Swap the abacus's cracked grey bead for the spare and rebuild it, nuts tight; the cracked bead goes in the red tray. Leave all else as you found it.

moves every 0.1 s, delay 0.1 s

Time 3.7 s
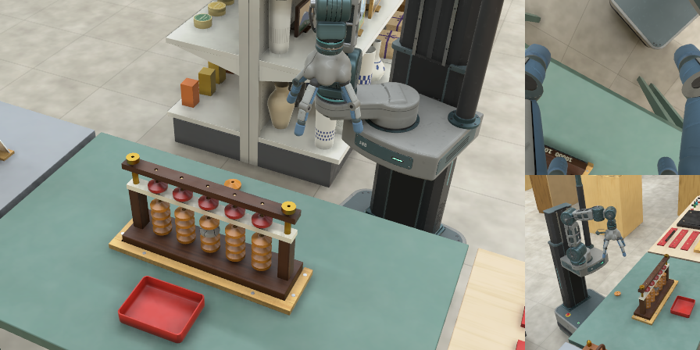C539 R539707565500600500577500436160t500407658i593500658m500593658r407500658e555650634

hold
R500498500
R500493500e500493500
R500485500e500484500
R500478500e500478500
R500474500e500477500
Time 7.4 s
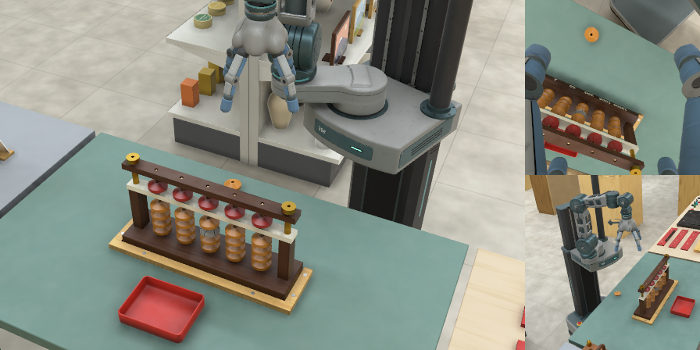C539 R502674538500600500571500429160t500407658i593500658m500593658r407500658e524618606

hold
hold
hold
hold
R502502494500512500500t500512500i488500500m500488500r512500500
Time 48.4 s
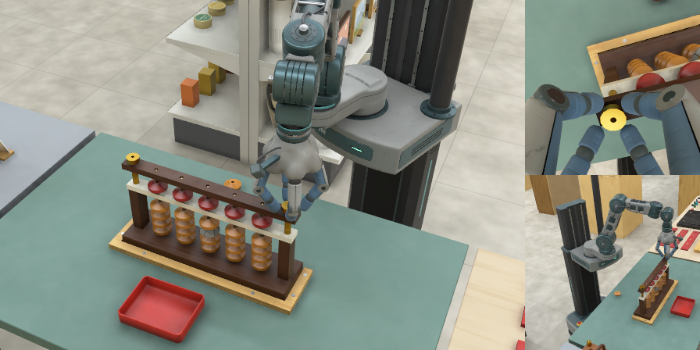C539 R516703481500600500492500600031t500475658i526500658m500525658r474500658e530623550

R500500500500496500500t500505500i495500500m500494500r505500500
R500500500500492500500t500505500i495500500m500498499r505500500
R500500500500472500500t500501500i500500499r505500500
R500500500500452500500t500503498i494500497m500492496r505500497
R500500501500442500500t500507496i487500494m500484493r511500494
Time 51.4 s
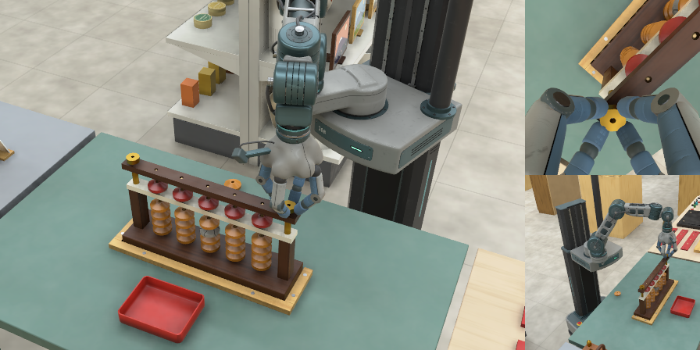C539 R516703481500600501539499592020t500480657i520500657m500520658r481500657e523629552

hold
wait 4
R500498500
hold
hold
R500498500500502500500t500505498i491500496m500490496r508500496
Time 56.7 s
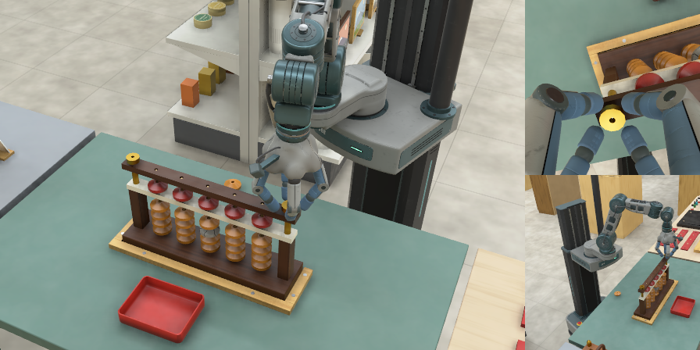C539 R516703481500600500492500600033t500474657i525500657m500526658r474500657e530623550

R500500500500496500500t500504500i495500500m500495500r504500500
R500500500500492500500t500504500m500495500r504500500
R500500500500472500500t500499500i501500500m500499500r505500500e494502502
R500500500500451500500t500502499i495500498m500495498r504500499
R500500500500441500500t500506497i488500495m500488494r510500495
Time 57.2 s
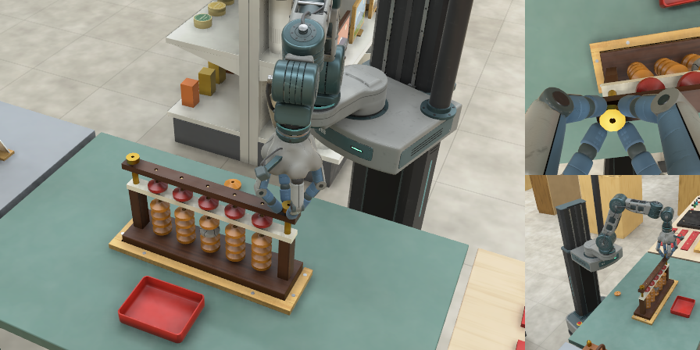C539 R516703481500600500472500596025t500478657i522500658m500522658r478500658e529624550

R500500500500440500500t500511495i482500491m500482491r516500491
R500500500500439499500t500511495i482500491m500482491r517500491
R500499500500439499500m500482491
R500499500500439500500
R500499500500439500500
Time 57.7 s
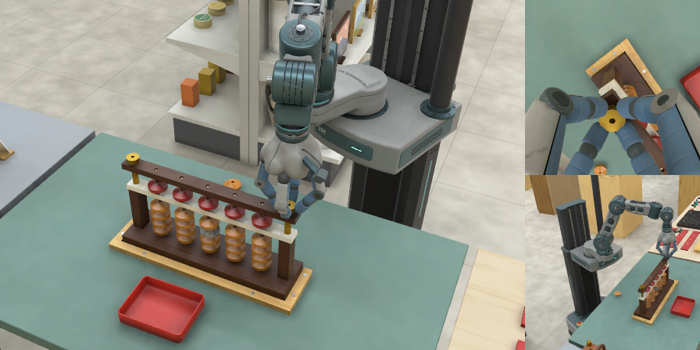C539 R516703481500600500402500519021t500480656i520500657m500520657r480500657e527625551

R500499500500439500500m500483491
R500499500500439500500
R500499500500439500500
R500499500500439500500e495505501
R500499500500440500500
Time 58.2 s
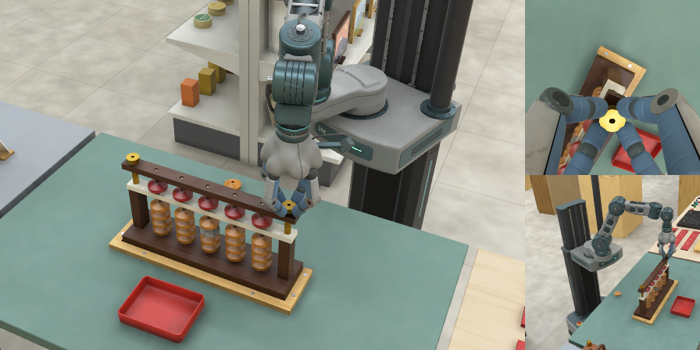C539 R516703481500600500440500420021t500480656i520500657m500520657r480500657e526626552

R500499500500440500500
R500499500500439500500
R500499500500439500500
R500499500500439500500
R500499500500439500500
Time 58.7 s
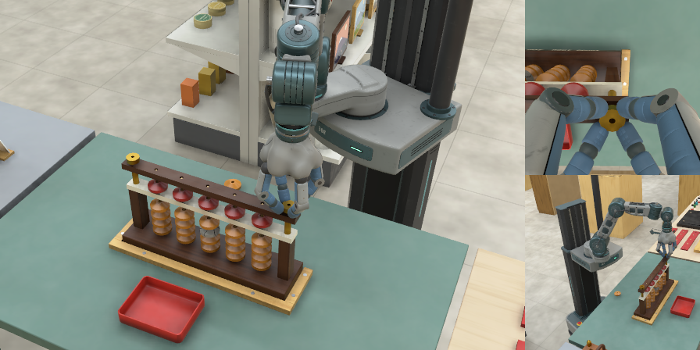C539 R516703481500600500545500410021t500480656i520500657m500520657r480500657e524627552

R500499500500439501500
R500499500500439501500
R500499500500439500500
R500499500500439500500
R500499500500439500500
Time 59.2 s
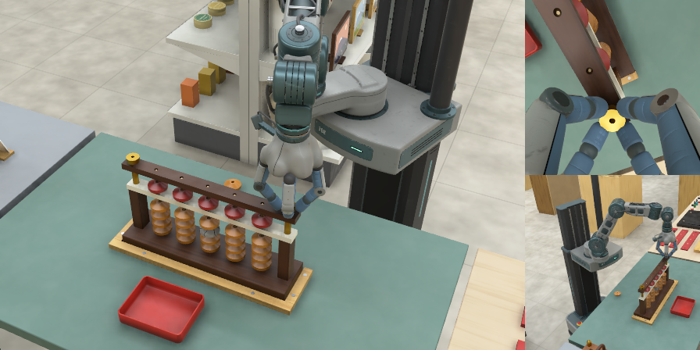C539 R516703481500600500600500501021t500480656i520500657m500520657r480500657e523628552

R500499500500439500500e497505502
R500499500500439500500
R500499500499443500500
R500499500500464500500
R500499500500486500500
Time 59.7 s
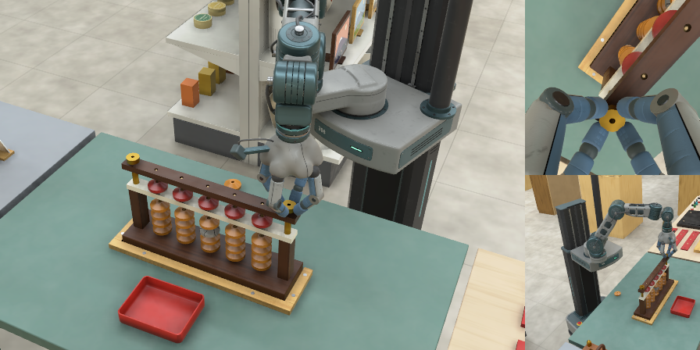C539 R516703481500600500545500589021t500480656i520500657m500520657r480500657e523630552

Rt500508497i485500493m499486493r513500494
Rt500506497i488500494m499488494r510500495
Rm499488494
Rm499488494
Rm499488494
R501499500
Rm499488494
Rm499488494
Rm499488494
Rm499488494
R501499500500501500500t500503499i494500498m499494498r505500498
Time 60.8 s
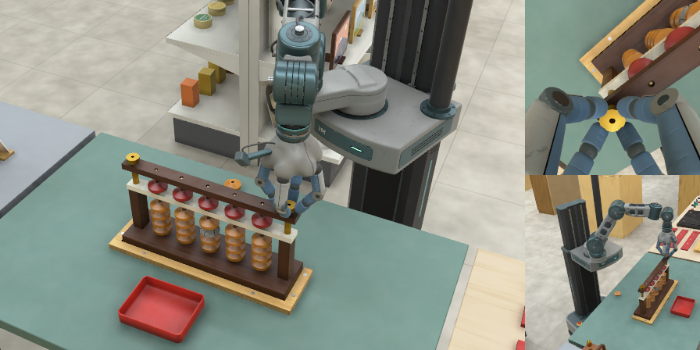C539 R516703481500600500534500594021t500480656i520500657m500520657r480500657e523630552

R501499500500503500500t500501500i499500500m500501500r499500500
R500499500500504500500t500498500i502500500m500502500r498500500
R500499500500505500500t500496500i504500500m500504500r496500500
R500499500500517500500t500493500i507500500m500507500r494500500
R500500500500539500500i507500499r494500500
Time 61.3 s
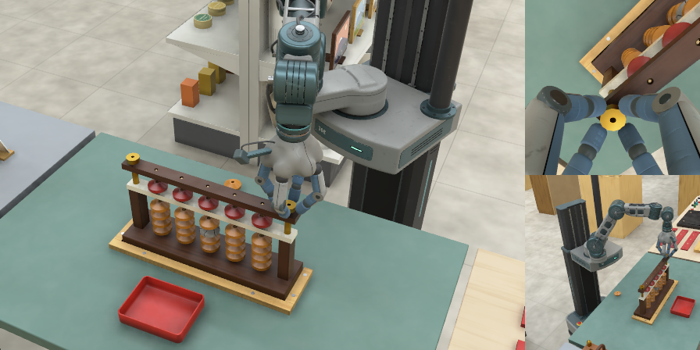C539 R516703481500600500542500591027t500477657i523500658m500523657r477500657e523630552

R500500500500555500500i505500500
R500500500500560500500i502500500
R500500501500561500500t500500501
R500500500500561500500
R500500500500561500500
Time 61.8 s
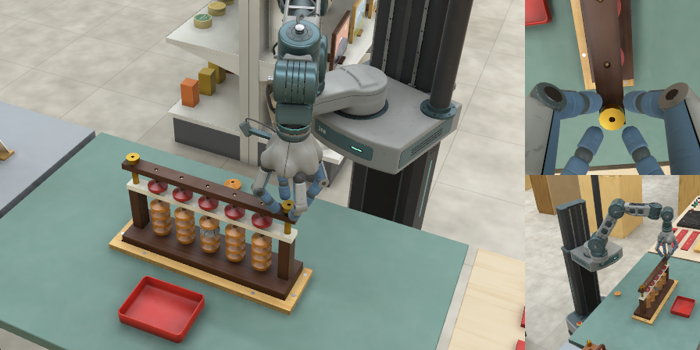C539 R516703481500600500599500514038t500472657i529500657m500529658r472500657e523628552

R500500500500561500500e500500500
R500500500500561500500
R499500501500561500500
R500500500500561500500
R500500500500561500500
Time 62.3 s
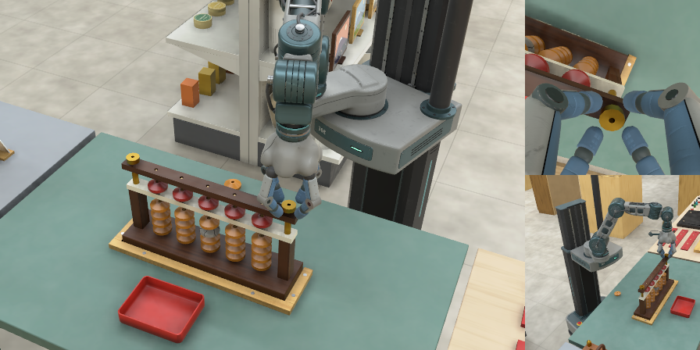C539 R516703481500600500556500417038t500472658i529500658m500529658r472500657e524627552

R500500500500560500500
R500500500500560500500
R500499500500561500500
R500499500500561500500
R500500500500561500500e500500500
